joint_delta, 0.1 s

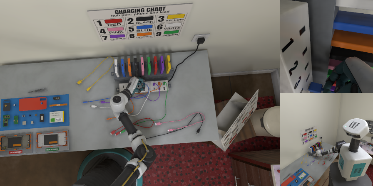R joints -12 44 72 -27 -69 44, 242 -704 887, -54 -65 -53, 73 -68 8, 0, tips 17 40 105, 20 49 107, 7 43 65, -9 40 58, -21 40 53. Torso joints 430. Base. Camera 82 -497 2091, 12 -12 -99, -74 -67 -1

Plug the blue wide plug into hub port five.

R503496489495508503500t504522484i505480482m500501498r499501499l500501499 B500500500
